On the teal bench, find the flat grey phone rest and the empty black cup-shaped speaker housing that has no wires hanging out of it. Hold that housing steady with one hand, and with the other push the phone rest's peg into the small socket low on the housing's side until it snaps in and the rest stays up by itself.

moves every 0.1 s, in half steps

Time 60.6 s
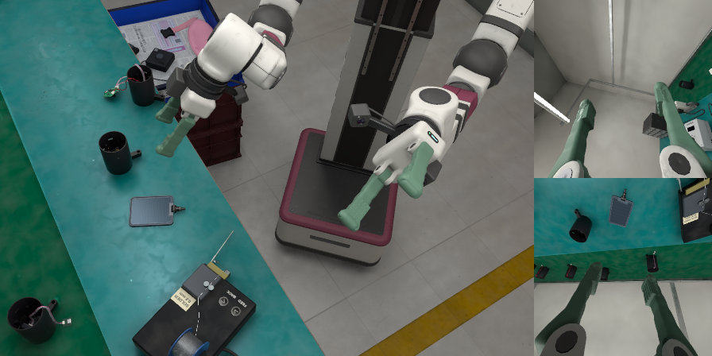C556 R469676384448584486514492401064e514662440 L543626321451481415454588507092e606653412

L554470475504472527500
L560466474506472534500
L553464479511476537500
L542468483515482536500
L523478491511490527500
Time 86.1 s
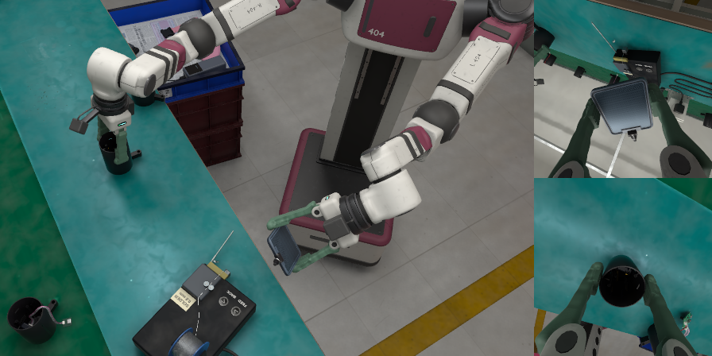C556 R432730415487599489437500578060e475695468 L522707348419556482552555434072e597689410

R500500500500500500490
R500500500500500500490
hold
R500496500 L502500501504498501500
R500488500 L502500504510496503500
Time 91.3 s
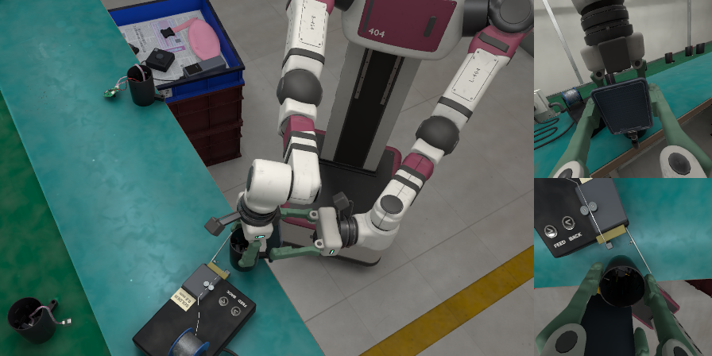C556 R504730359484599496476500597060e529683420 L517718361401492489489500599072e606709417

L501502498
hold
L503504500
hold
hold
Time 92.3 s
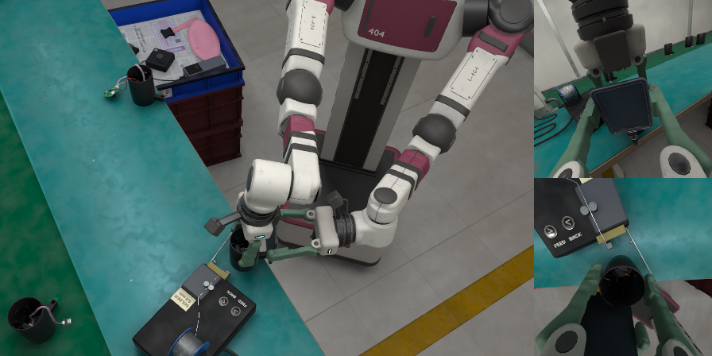C556 R504730359484599496476500597060e529683419 L515719360401503489489500599072e605708418

L491504498502500491500
L493504499501500493500
L494502501499500494500
hold
hold
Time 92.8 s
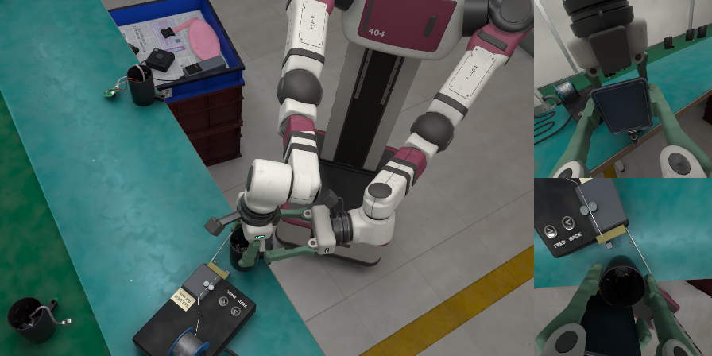C556 R504730359484599496476500597060e529683420 L514720360401508489489500599072e603707418

R500506500 L498506499
R500510500 L498512499
R500512500 L498514499
R500514500 L498518499
L497522497
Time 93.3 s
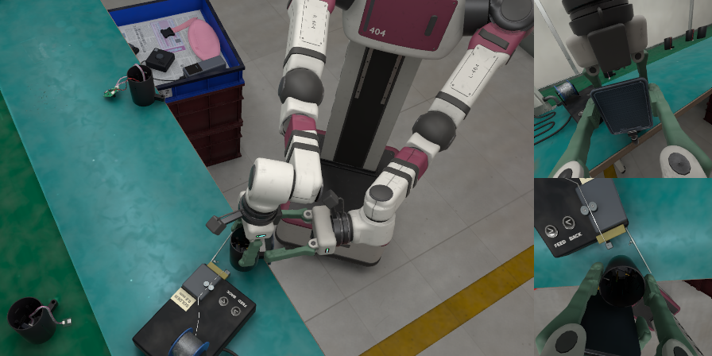C556 R505729359482598495476501597060e530683420 L514721360401507489489501599072e603706417

R498516499 L497526497
L497526497
L497528497
hold
hold
R498514499 L494520498
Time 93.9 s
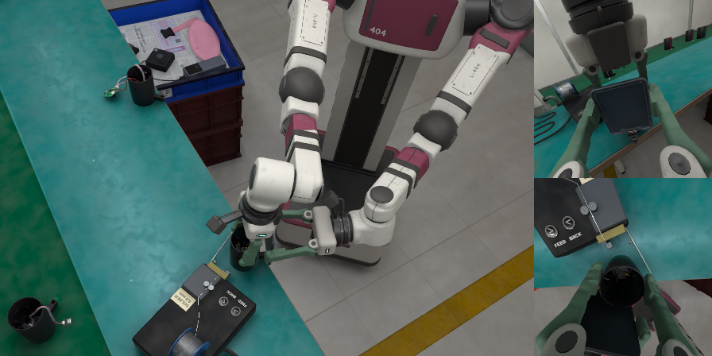C556 R505729359482598495476501597060e530683419 L515721360401506489489501599072e603705416

R498512499 L495514496
R498510499 L497506497
R500506500 L497500497
R500506500 L498498499
L497496500
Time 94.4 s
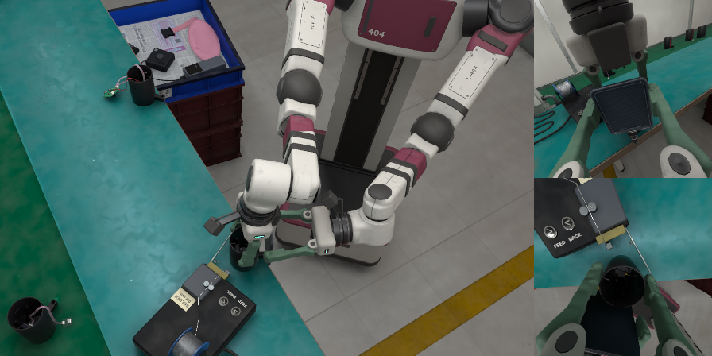C556 R504730359484599496476500597060e529683420 L514721360401508489489500599072e603707417

L497496500
hold
hold
L498498499
R502504501 L498500499502500501522
hold
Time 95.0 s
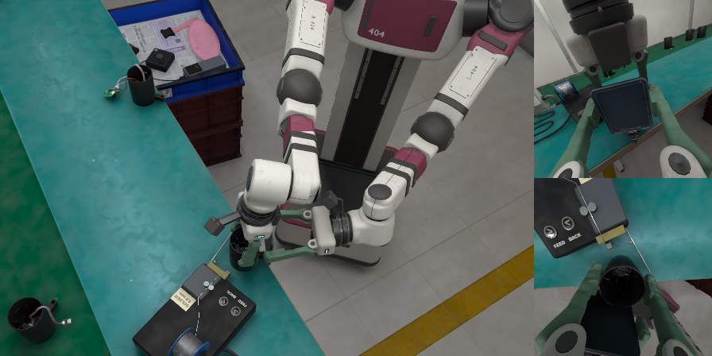C556 R504730359484599496476500597060e529683420 L514721360401508489489500599072e603707417

R500504500 L497500500500500500500
hold
hold
hold
hold
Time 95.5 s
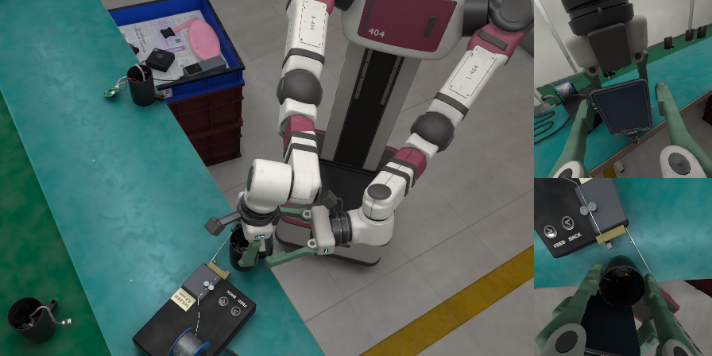C556 R504730359483599496476500597060e529683420 L514721360401508489489500599094e603707417

hold
L503500500
L512500502
L524498502
L544492503
L561486504
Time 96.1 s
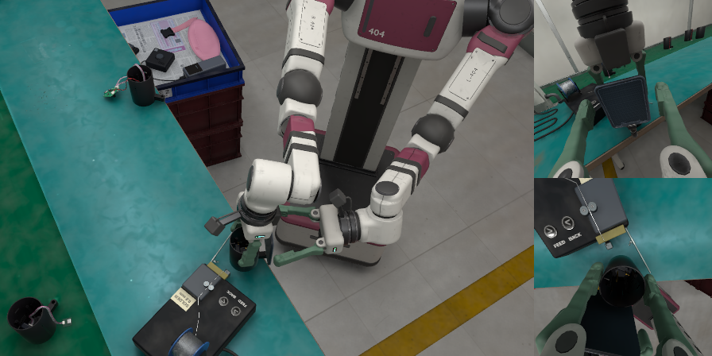C556 R504730359483599496476500597060e529683420 L520720361401508489489500599094e606712420

L574476504500500503500
L579468505
L565472509500502500500
L548480508
L525490505
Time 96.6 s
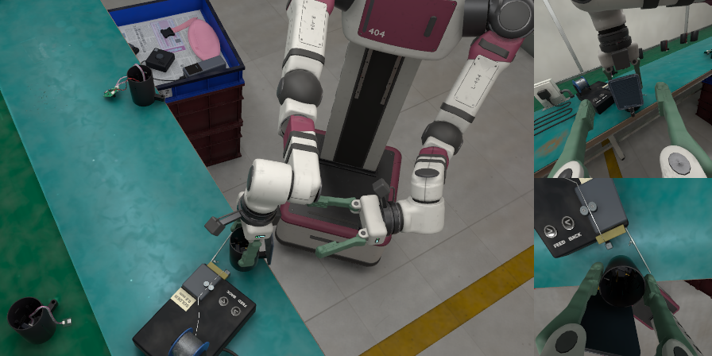C556 R504730359483599496476500597060e529683420 L538713363401508489489500599094e615721425

hold
hold
L498500499500500500500
hold
hold
R500492500
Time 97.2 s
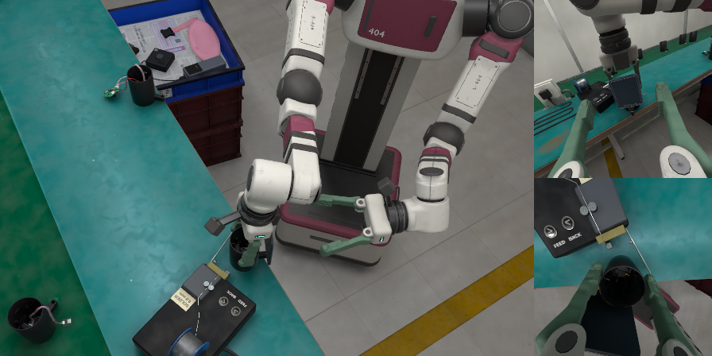C556 R504730359484599496476500597060e529683420 L539712363401508489489500599094e616722425

R500478500
R497460500
R489448504500498500500
R466456513500496500500
R438472524500492500500
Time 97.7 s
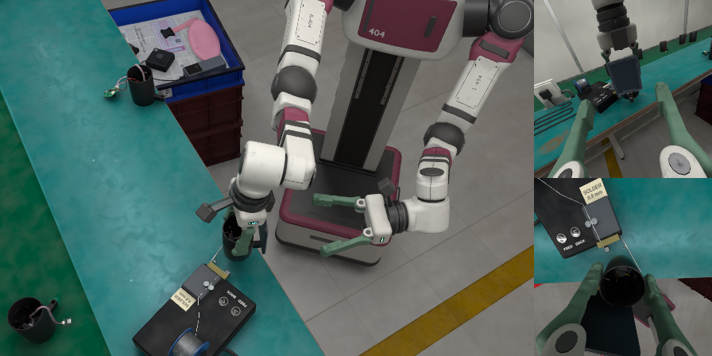C556 R499719361484599495474500596060e526681419 L539712363401508489489500599094e616722425

R415490534501490498500
R400502542501488498500
R398510548500486500500
R403512552500486503500
R405512556500486503500
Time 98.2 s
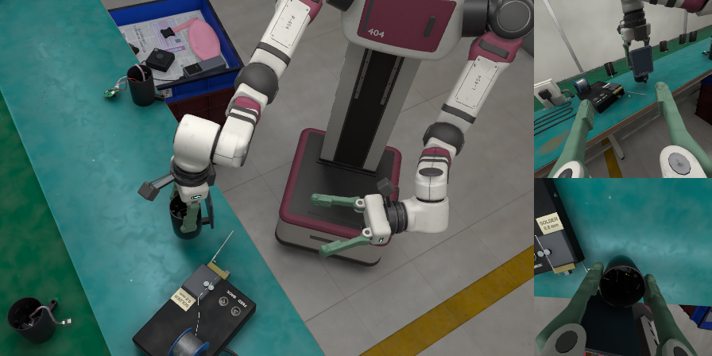C556 R472721373484599494462500592060e509687427 L539713363401508489489500599094e616722425

R406510560500486500500
R410510566500486500500
R414508569500486500500
R419504576500484500500
R425502581500484500500
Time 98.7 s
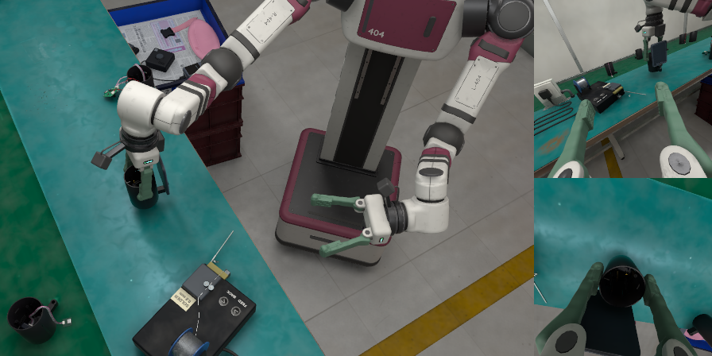C556 R448723392486599491449500586060e490692442 L539713363401508489489500599094e616722425

R430500588500486500500
R435498589500486500500
R445502582500486500500
R457510571501488498500
R475520547503492500500
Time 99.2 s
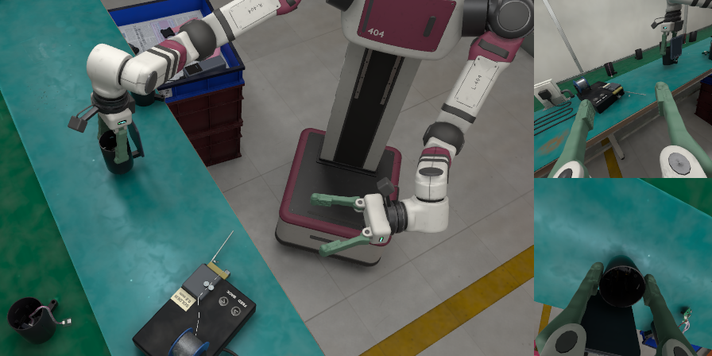C556 R433725414487599490438500579060e476693464 L539712363401508489489500599094e616722425

R489528522
R498522506
R500512500500500500500 L500500500
R500504500
hold
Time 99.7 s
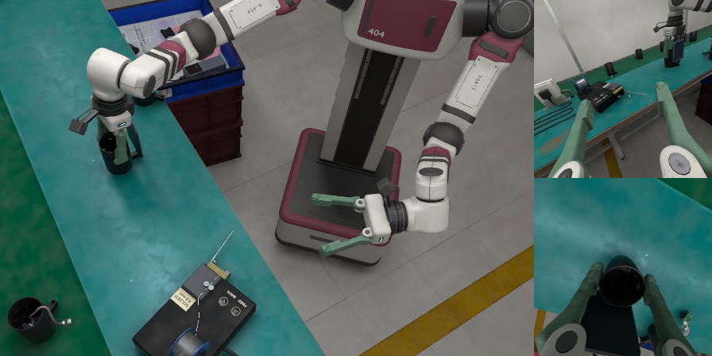C556 R432730415487599490438500578060e476695467 L539712363401508489489500599094e616722425

R502500501
R502500501500500500500
hold
hold
R500500500500500500510
R500500500500500500509
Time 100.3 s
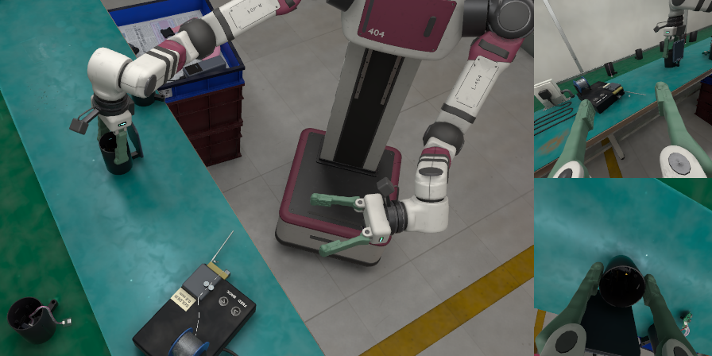C556 R432730415487599489437500578060e476695467 L539712363401508489489500599094e616722425

hold
hold
hold
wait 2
R497494497
R494488495
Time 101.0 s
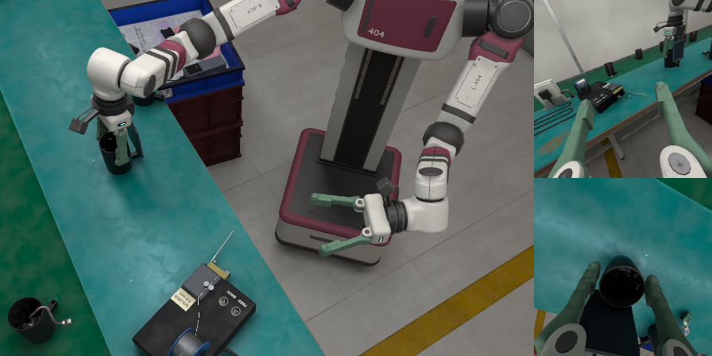C556 R432729415487599489437500578069e476694467 L539712363401508489489500599094e616722425

R489478491
R485466487
R481454485
R481444485
R483432486500502500500
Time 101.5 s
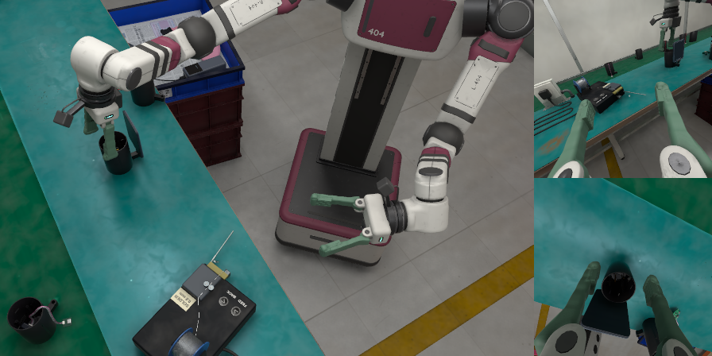C556 R427719411487599489437500578069e476686458 L539713363401508489489500599094e616722425

R485424487500504500531
R488420490500506500500
R492420494500508500500
R497436497500506500500
R501458498500504500500
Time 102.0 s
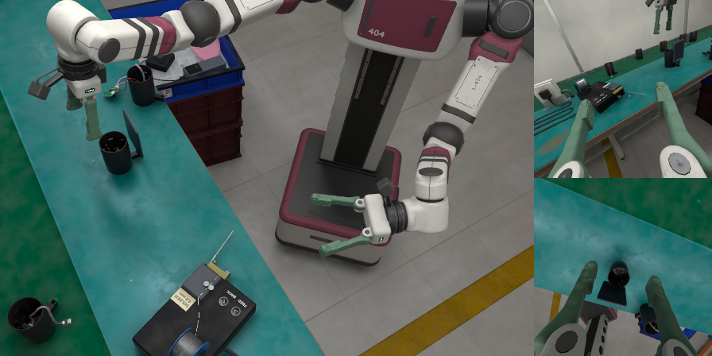C556 R425700409488599489441501581077e479667447 L539713363401508489489500599094e616722425

R500480500 L500500500
hold
hold
hold
hold
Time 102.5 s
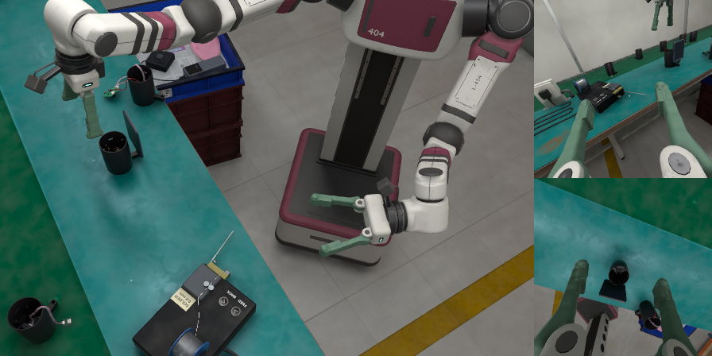C556 R425696409488599490442501582100e480664446 L539713363401508489489500599094e616722425

hold
hold
hold
hold
hold
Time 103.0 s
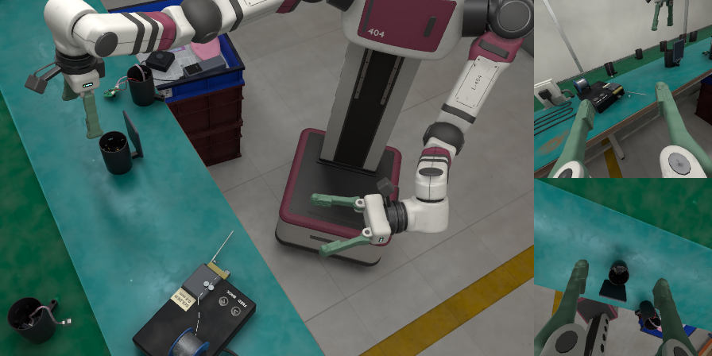C556 R425696409488599490442501582100e480664446 L539713363401508489489500599094e616722425

done
